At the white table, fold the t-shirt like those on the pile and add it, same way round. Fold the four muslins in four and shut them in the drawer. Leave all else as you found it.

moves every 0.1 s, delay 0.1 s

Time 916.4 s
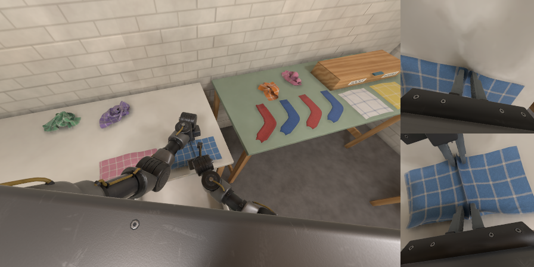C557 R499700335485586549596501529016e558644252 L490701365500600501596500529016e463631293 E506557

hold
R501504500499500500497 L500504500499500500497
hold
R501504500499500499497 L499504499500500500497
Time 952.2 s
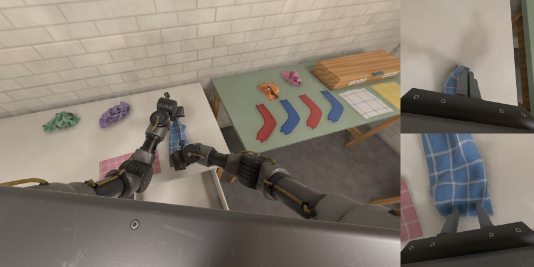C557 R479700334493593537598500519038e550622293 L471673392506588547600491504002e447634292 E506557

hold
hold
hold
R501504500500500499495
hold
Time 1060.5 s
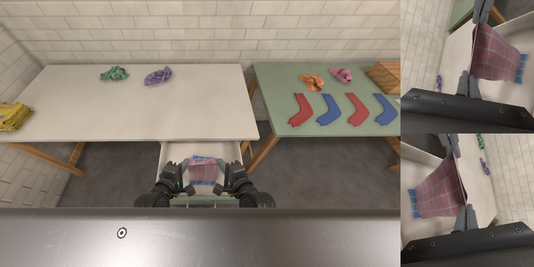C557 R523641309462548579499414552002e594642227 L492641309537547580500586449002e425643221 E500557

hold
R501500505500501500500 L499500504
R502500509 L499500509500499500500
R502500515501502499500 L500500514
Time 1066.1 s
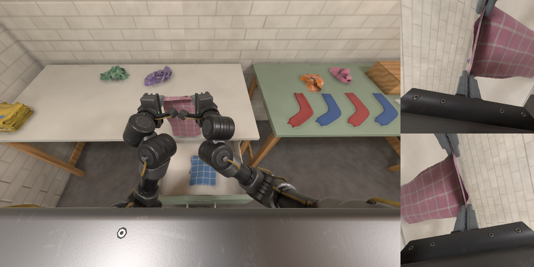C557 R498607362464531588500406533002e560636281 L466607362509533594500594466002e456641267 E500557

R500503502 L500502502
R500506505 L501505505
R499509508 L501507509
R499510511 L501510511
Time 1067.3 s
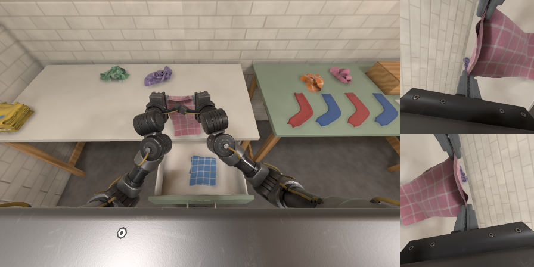C557 R498619376467536587500408538002e566635284 L467619376506538592500592462002e436640273 E500557

R501513514498501499500 L500512514498500500500
R500512514498501500500 L500513514498499500500
R500512514498500500500 L500513514498499500500
R500513514498500500500 L500512513498500500500
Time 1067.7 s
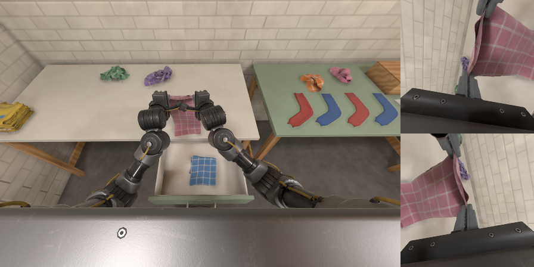C557 R498625382468539586500409541002e565634285 L467625382504541591500591459002e434639275 E500557

R500513513498500500500 L500513513498500500500
R500513513498500500500 L500513513498500500500
R500513513498500500500 L500513513498500500500
R500513513 L500513513
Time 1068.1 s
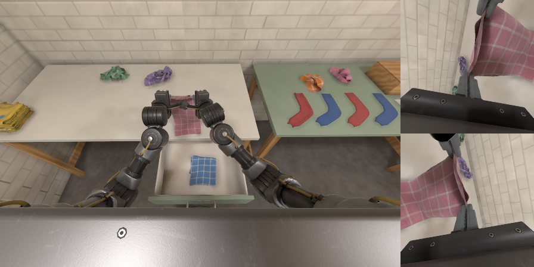C557 R497630387468541585500410543002e564634286 L467629387504543590500590457002e435639276 E500557

R501513513498500500500 L501513513498500500500
R501514513 L500513512
R501514512498500500500 L500513512498501500500
R500514512498500500500 L500515512498501500500
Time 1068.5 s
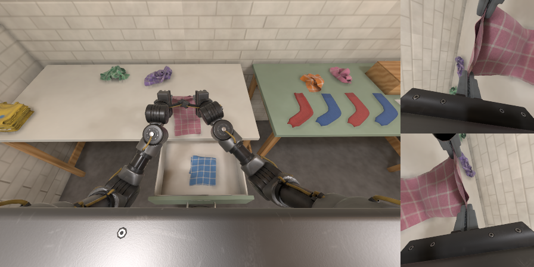C557 R498636393468543584500411546002e562632288 L467636393505546589500589454002e436638278 E500557

R499514511498500500500 L500514512498500500500
R500514511498500500500 L500515511498500500500
R501515511498500500500 L500515511498500500500
R501515511498500500500 L500515511498500500500
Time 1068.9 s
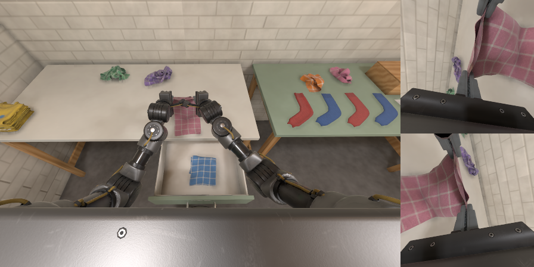C557 R498641397468545583500412548002e561631290 L467642397505548588500588452002e437637280 E500557

R500516511497500500500 L500515511498500500500
R500515510 L499515510497500500500
R500514510498500500500 L500515509
R500514508498500500500 L500513508498500500500
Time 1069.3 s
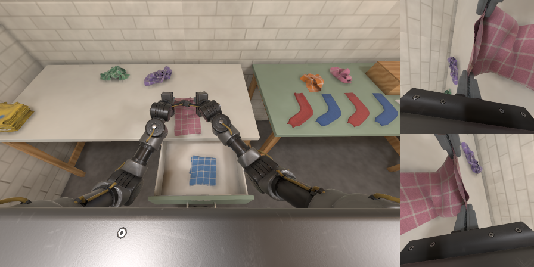C557 R498649402468548581500414551002e558629293 L467649402505551586500586449002e439635283 E500557

R500511506498500500500 L500511506
R501508505 L500508505499500500500
R501504503 L500505502499500500500
hold
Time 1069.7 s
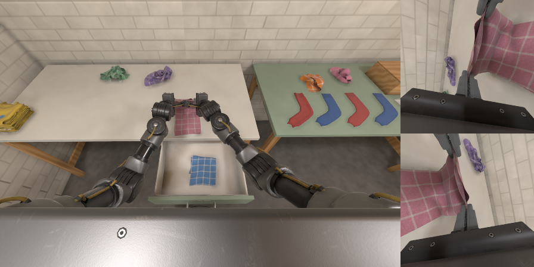C557 R498652405468550581500415552002e557627295 L467653405505553585500585447002e440634285 E500557

hold
hold
hold
hold
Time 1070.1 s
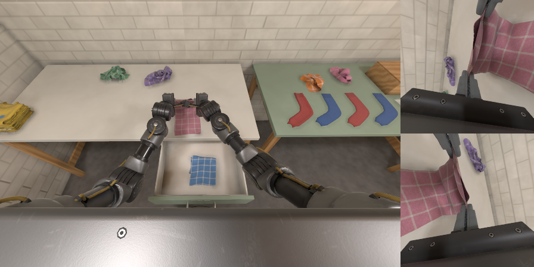C557 R498653405468550581500415552002e557627295 L467652405505553585500585447002e440634285 E500557

hold
hold
hold
hold
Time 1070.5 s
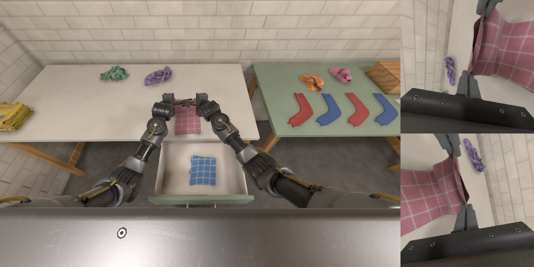C557 R498653405468550581500415552002e557627295 L467652404505553585500585447002e440634285 E500557

hold
hold
hold
hold
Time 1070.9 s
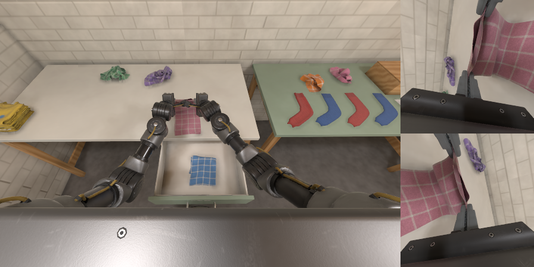C557 R498653405468550581500415552002e557627295 L467652404505553585500585447002e440634285 E500557

hold
hold
R500501498499500500500 L500501498
R500503495 L501503495499500499500
R500506492499500499500 L501506491
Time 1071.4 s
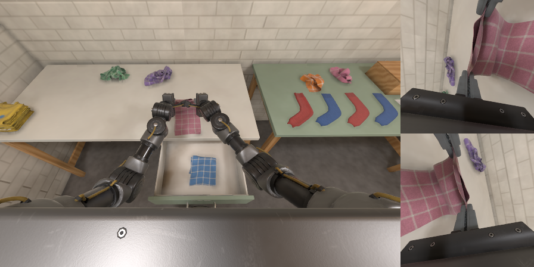C557 R498653404468550580500415553002e557627295 L467653404505553585500585447002e440634285 E500557

R500507490499499499500 L501507488499500499500
R501508489498499499500 L501509487498500499500
R501509488 L501509487
R501509488498500500500 L501510487498500499500
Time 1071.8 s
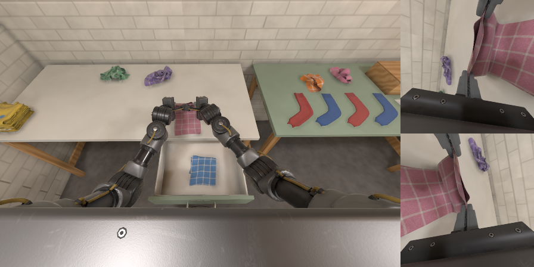C557 R498657399468552579498416555002e559630291 L467657399506555583501584445002e439637280 E500557

R501509488498500500500 L501510487498499499500
R501510488498499499500e501507490 L501510487
R501510488 L502510487499499500500
R501510488499498500500 L502510487499499500500
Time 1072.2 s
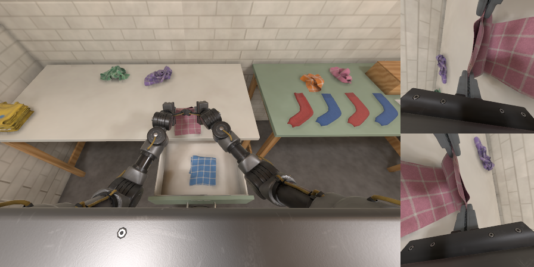C557 R498660394468554577497418557002e560633287 L468660393506556582503582443002e439639276 E500557

R502511489498498500500 L502510487498498500500
R502510489 L502510487
R502511488498499500500 L502510487498499500500e504503489
R502511488 L501511487
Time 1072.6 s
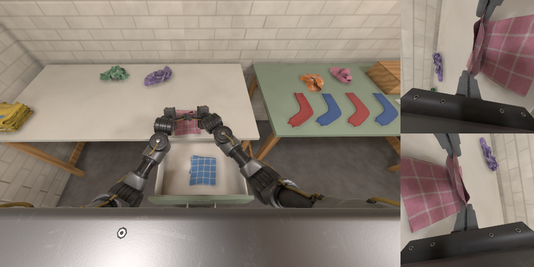C557 R499665390466556575496419559002e561635284 L469665388504558581504581442002e440641271 E500557

R502510488499499500500 L502510487499499500500
R502510488499499500500 L502511487499499500500
R501510488498499500500 L502510488498499500500
R501511488 L502511488
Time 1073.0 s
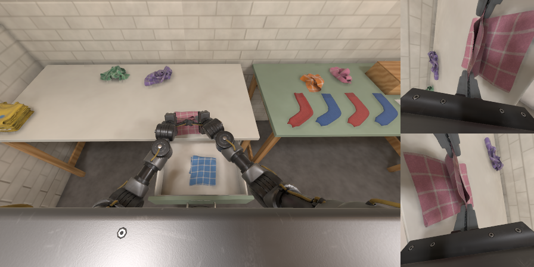C557 R500669385465558574495420560002e563637280 L469669383503560580505580440002e440642267 E500557

R502511487498500500500 L502511487498499500500
R502510488 L501510487
R502510487499500500500 L502510487499500500500
R502510487 L501510487
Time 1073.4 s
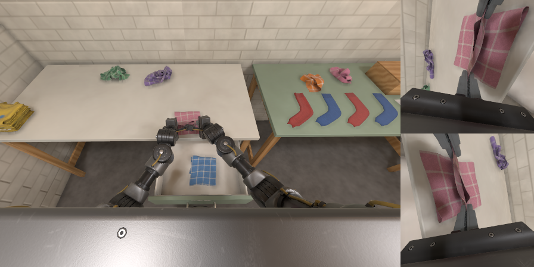C557 R500673380465559573495421561002e564638277 L470673378502561579505579439002e440643264 E500557

R502509487 L501509487
R501509488 L501509488
R501508489 L502508489
R501506491 L501507491
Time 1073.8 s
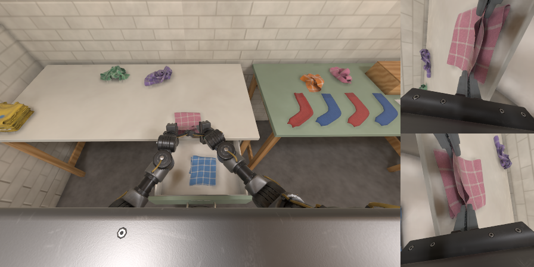C557 R501678374465559573495421562002e566640272 L471678372503561579505579439002e440644258 E500557

R501505493 L500505493
hold
hold
L500500500
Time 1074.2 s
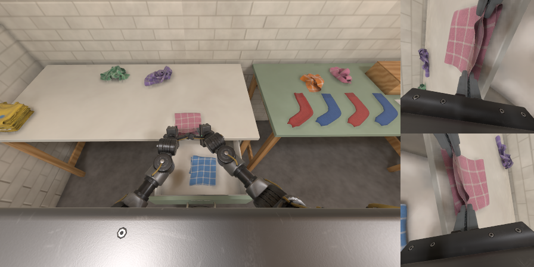C557 R501679373465559573495421562002e567641270 L471679370503561579505579439002e439645257 E500557

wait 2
R500500498 L500500498
R499501496 L500501497
R499501494500501500500 L500501496500501500500
R499501494501502500500 L500501495501502500500
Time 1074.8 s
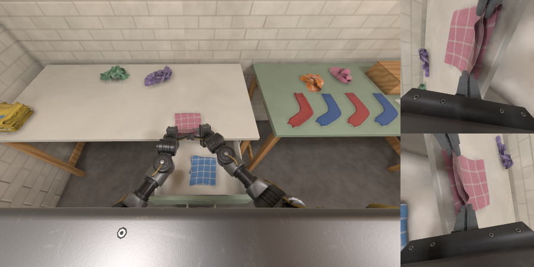C557 R501679372465559573495421562002e567641269 L471679370503561579505579439002e439645256 E500557

R499501492 L499501493
R499501491501501500500 L499502492501501500500
R500501492501502500500 L500501493501502500500
R500502492501502500500 L500501493
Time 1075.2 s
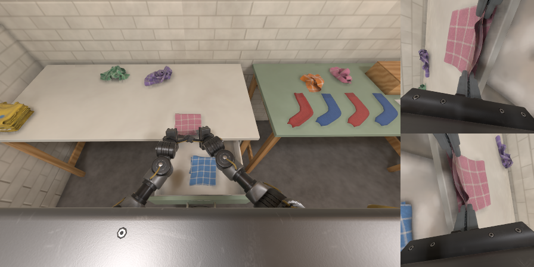C557 R501679369467558574497420561002e567642266 L471680367504560580504580440002e437645253 E500557

R499501491501502500500 L499501493501502500500
R499500491 L499501493
R499500492501502500500 L499500494501502500500
R499501492502502500500 L500500494501502500500
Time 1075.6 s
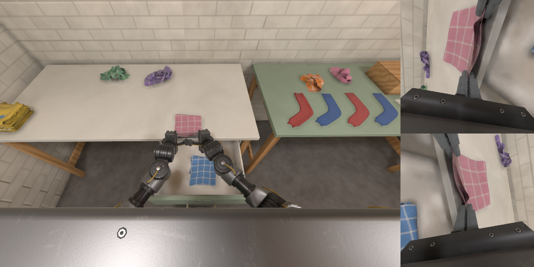C557 R501680365468557576498420560002e566643263 L470680364506559580502580441002e435645250 E500557

R499501492 L499501494501502500500
R500501493501501500500 L499501494501501500500
R500500494501501500500 L499500495501501500500
R499500495501501500500 L500500497501501500500
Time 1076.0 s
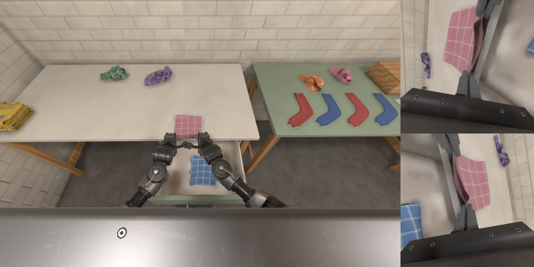C557 R501680362470555578499419558002e566644260 L470680362508558581501581442002e433646247 E500557

L500500498
hold
hold
hold
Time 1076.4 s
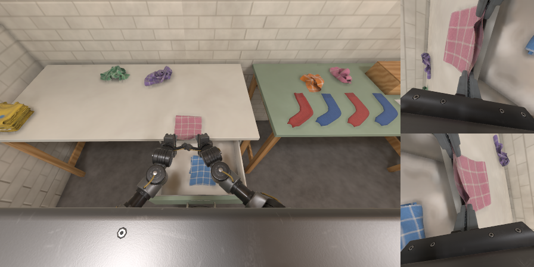C557 R500680361470555578500418557002e566644259 L470680361509557581500582442002e432646247 E500557

R501501499 L500501499
R501501498501500500500 L500501498501500500500
R500501497 L500502497
R500501497501500500500 L500501497502500500500
R500502497501501500500 L500501497
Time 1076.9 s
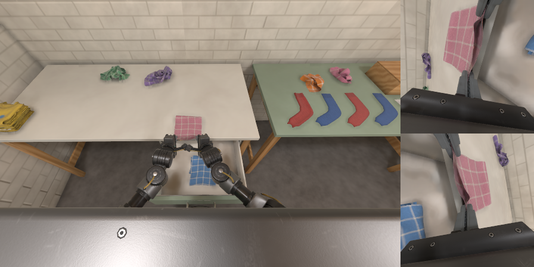C557 R500681360470554579500418557002e566644258 L470681360509556582500582443002e432646246 E500557

R501502497501501500500 L500502497501500501500
R500501497501500500500 L500502497501500501500
R500501497501500500500 L500502497501500500500
R500501498501500500500
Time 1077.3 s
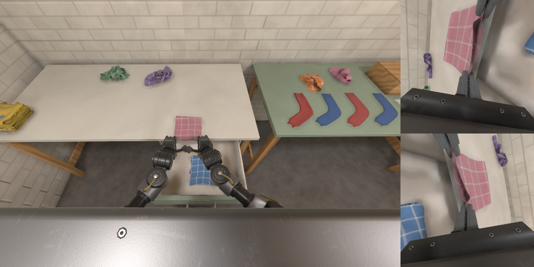C557 R501681359471553580500417555002e566644257 L470681359508555583500584445002e432646244 E500557

R500502499500500500518 L500501499500500500518
L500502500
R500503500500500500534 L500503500500500500538
R500504500 L500503500
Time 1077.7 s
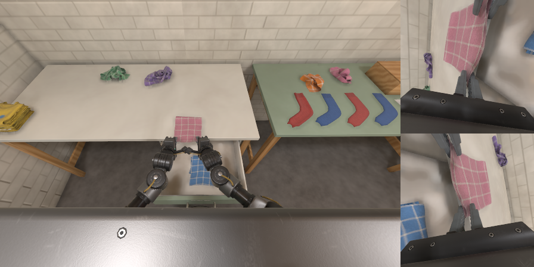C557 R501682359471552580500416555027e566644257 L470682359508554584500584446021e432646244 E500557

R500504499500500500512 L500504499500500500518
R500503498 L500504498
R500503498 L500503498
hold
